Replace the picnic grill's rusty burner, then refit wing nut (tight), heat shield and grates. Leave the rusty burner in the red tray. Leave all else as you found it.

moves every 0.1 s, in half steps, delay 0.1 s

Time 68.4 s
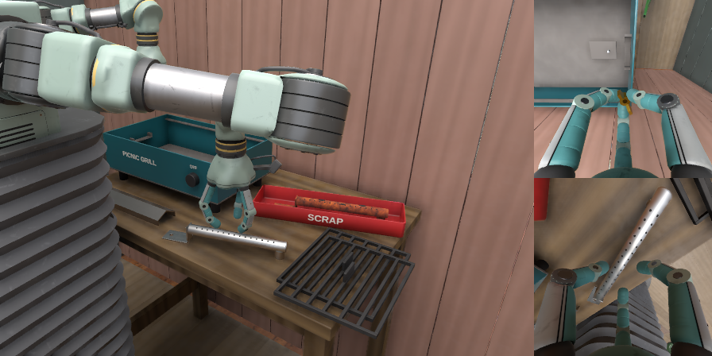C524 R489611441500600500472500404046t500468646i527515646m473516646e518534379 L420574560500600500400500503008t500514645i509495645m489495644e353523540

R496540501
R496538499
R497530500
R497516500
hold
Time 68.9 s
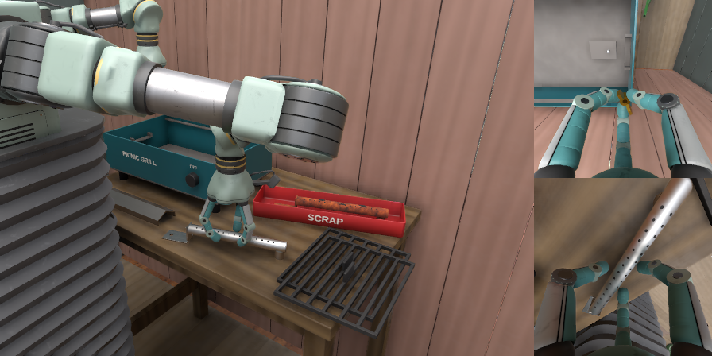C524 R489618441500600500472500404046t500468646i527515646m473516646e517538381 L420574560500600500400500503008t500514645i509495645m489495644e353523540

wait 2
Rt500508500i493496500m506496500
Rt500512500i490494500m509494500
Rt500512500i490494500m509494500
Rt500503499i495497499m504498499
R497498497t500514492i482489489m517490490
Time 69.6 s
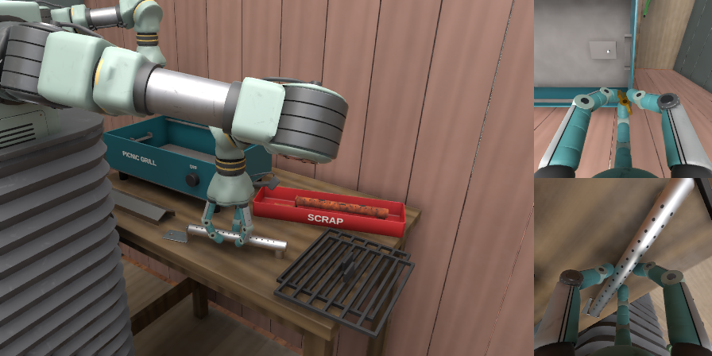C524 R489618441500600500472500404030t500477647i519512647m480512647e517538381 L420574560500600500400500503008t500514645i509495645m489495644e353523540

Rt500525485i470482477m530482478
R499492499t500530482i468480473m532480474
R497478500t500532481i475480478m525481478 Lt499470478i482519484m524526474
R496454504m522481480
R494428508
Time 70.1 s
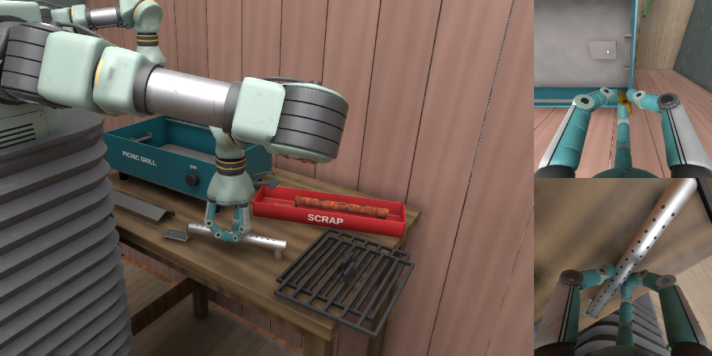C524 R489616441500600500472500404014t500478645i505510640m494510640e518537380 L420574560500600500400500503008t500514645i509495645m489495644e353523540

R489406523500502500500m523480479e507468518
R480394537500504500500e510466541
R473388552500506500500t500531482i479480479m522481479
R469390559500506500500t500530482i480481480m521481480
R466394568500506500500t500530483i480481481m521482481
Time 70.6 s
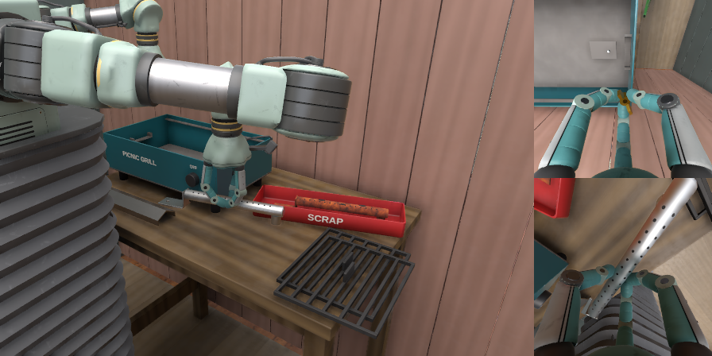C524 R485595448500600500470500405014t500479645i505510641m494510641e519530389 L420574560500600500400500503008t500514645i509495645m489495644e353523540

R465400572500506500500t500529483m520482481
R460412582500508500500i481481482m520482482
R455430593500510500500t500529484
R452452605500510500500i481482482 Lt499469477
R448472612500510500500m519482482
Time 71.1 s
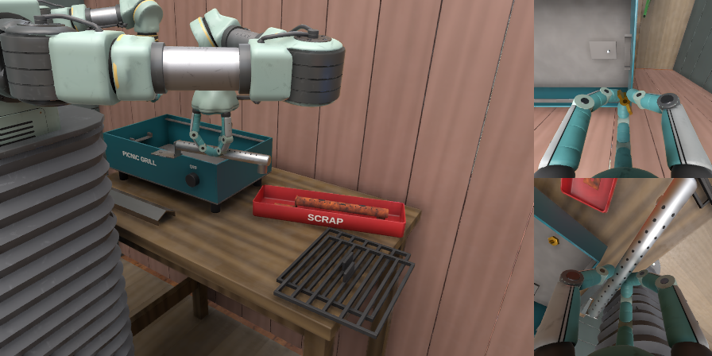C524 R477576467500600500464500407014t500479645i505510641m494510641e519523414 L420574560500600500400500503008t500514645i509495645m489495644e353523540

R448486615501510499500t500528484
R446494616501512499500i482482483m519482483
R446498616501512499500m519483483
R446500616503512500500
R448510612503510500500
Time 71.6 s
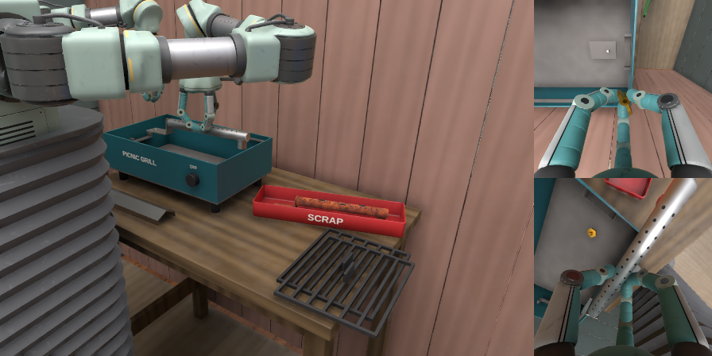C524 R466574493500600500456500410014t500479646i505510641m494510641e509522442 L420574560500600500400500503008t500514645i509495645m489495644e353523540

R449526608500510500500
R453548600500510500500
R458568591501508499500m518483483
R465582575503506500500
R473588558503506500500
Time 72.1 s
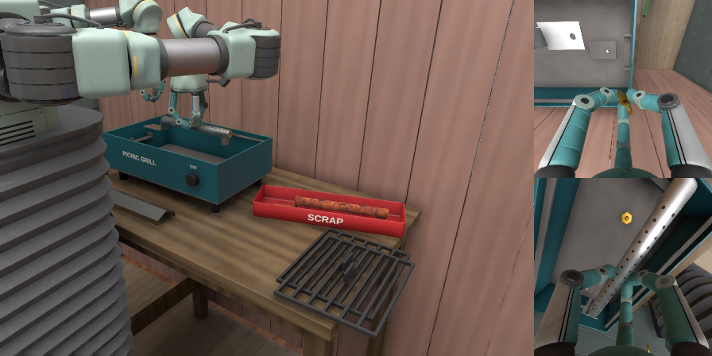C524 R455584517500600500449500414014t500479646i505510641m494510641e495529461 L420574560500600500400500503008t500514645i509495645m489495644e353523540

R483578537
R492556517
R497532506503502500500
R500514500
Lt499469477i483520484m524526475
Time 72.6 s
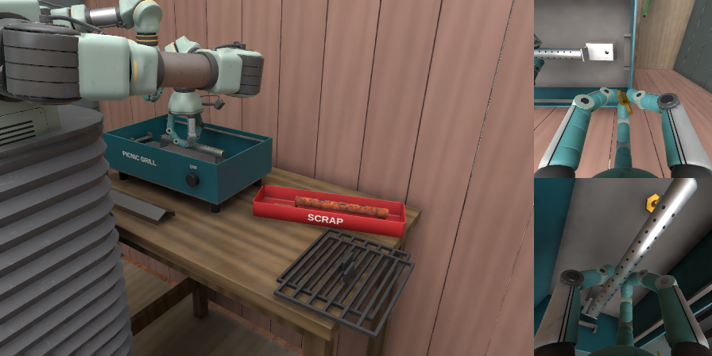C524 R452598524500600501447501415014t500479646i505510641m494510641e490537464 L420574560500600500400500503008t500514645i509495645m489495644e352523540

hold
R499498499500498500500
hold
Lt499469477
hold
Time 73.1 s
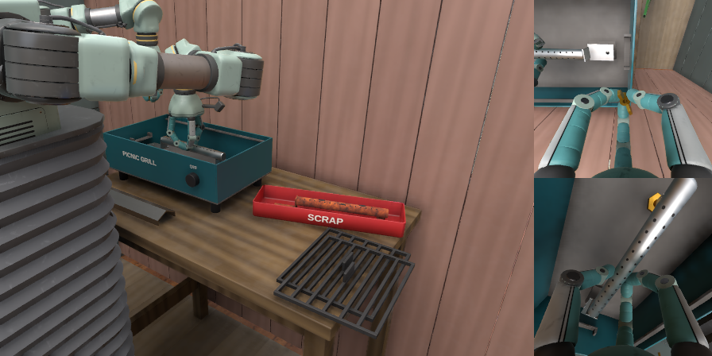C524 R452599524500600501447501415014t500479646i505510641m494510641e490538464 L420574560500600500400500503008t500514645i510496645m489495644e352523540

Lt499469477
Lt499469477
Lt499469477
R500496497 Lt499469477
R501496496 Lt499469477
Lt499469477
Lt499469477
Lt499469477
Lt499469477m524525475
Lt499469477
R499498496501500499500 Lt499469477
R500502494506498494500 Lt499469477
R499506493510496493500 Lt499469477
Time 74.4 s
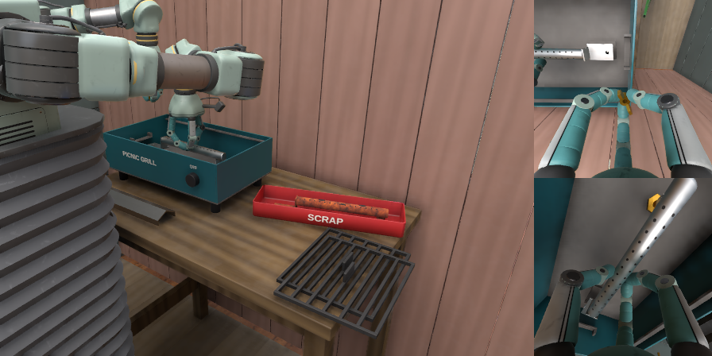C524 R452599524501600501447501415014t500479646i505510641m494510641e491538464 L420574560500600500400500503008t500514645i510496645m490495644e352523540

R500514494510498493500 Lt499469477
R499518496 Lt499469477
R500522497 Lt499469477i484520484
R499520499 Lt499469477
R499518499 Lt499469477
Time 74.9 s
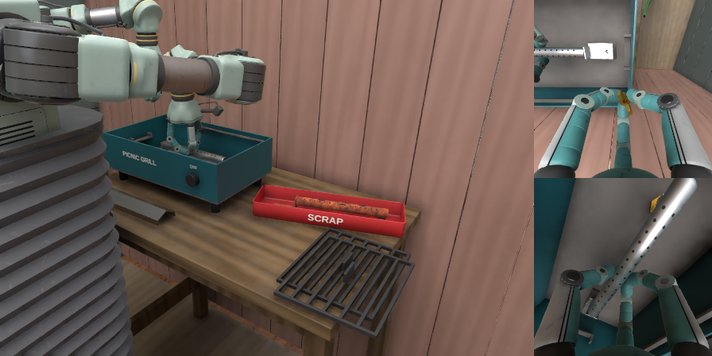C524 R453603523504600506449507415014t500479646i505510641m494510641e491541462 L420574560500600500400500503008t500514645i510496645m490495644e352523540

R499514499 Lt499469476
R500508497 Lt499469476
Lt499469477i483520484
Lt499468476m525526474
Lt499468476i482521483
